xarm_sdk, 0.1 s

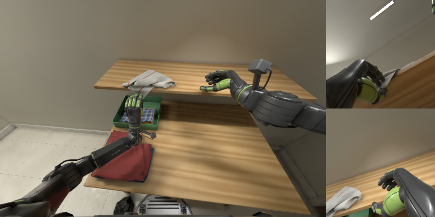R 469 -169 444, 55 68 -48, 83 -52 21, 44, tips 15 17 124, 21 76 125, 4 76 126, -13 76 121, -27 78 109. L 529 110 323, 91 -17 37, 36 -7 -93, 12, tips 15 -31 124, 21 -62 125, 4 -56 125, -13 -53 122, -28 -58 109. Base. Head 0 46. Camera 103 -1 678, 70 0 -72, 0 -100 0
right.set_servo_cartesian([469.5, -169.2, 443.9, 156.1, -58.1, 78.3])
right.set_gripper_position(387)
right.move_thumb(14.8, 17.4, 124.3)
right.move_index(21.3, 76.5, 125.4)
right.move_middle(3.9, 75.9, 125.5)
right.move_ring(-12.7, 76.3, 121.3)
right.move_little(-27.4, 78.5, 108.9)
left.set_servo_cartesian([528.8, 109.8, 323.3, -68.4, -0.3, -100.8])
left.set_gripper_position(110)
left.move_thumb(15.1, -31.3, 124.2)
left.move_index(21.1, -61.6, 125.0)
left.move_middle(3.8, -55.9, 125.4)
left.move_ring(-12.9, -52.8, 122.1)
left.move_little(-27.7, -57.6, 109.4)
base.move(0.0, 0.0, 0.0)
head.move(-0.1, 45.8)

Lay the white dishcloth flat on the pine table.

right.set_servo_cartesian([469.6, -169.1, 443.8, 156.1, -58.1, 78.3])
right.move_thumb(14.7, 17.6, 124.3)
right.move_index(21.2, 76.5, 125.4)
right.move_middle(4.3, 75.5, 125.6)
right.move_ring(-12.7, 76.4, 121.2)
right.move_little(-27.3, 78.5, 108.9)
left.set_gripper_position(42)
left.move_thumb(15.0, -35.8, 124.2)
left.move_index(21.1, -57.6, 125.0)
left.move_middle(3.8, -50.9, 125.4)
left.move_ring(-12.8, -47.3, 121.5)
left.move_little(-27.7, -52.1, 109.4)
